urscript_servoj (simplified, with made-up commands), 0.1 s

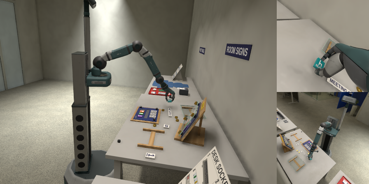R joints 1 58 90 -6 15, 708 11 66, 3 16 -99, 97 -23 0, 20, tips 15 22 125, 15 70 125, 6 45 66. Torso joints 766. Base. Camera 170 -1566 606, 14 95 -28, 99 -13 5
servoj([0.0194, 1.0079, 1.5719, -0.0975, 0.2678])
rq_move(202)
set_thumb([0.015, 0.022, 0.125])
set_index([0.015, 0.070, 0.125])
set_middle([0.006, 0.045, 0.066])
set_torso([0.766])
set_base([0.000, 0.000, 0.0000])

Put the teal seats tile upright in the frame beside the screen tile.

servoj([0.0194, 1.0127, 1.5697, -0.1002, 0.2677])
rq_move(243)
set_thumb([0.015, 0.027, 0.124])
set_index([0.016, 0.065, 0.124])
set_torso([0.776])
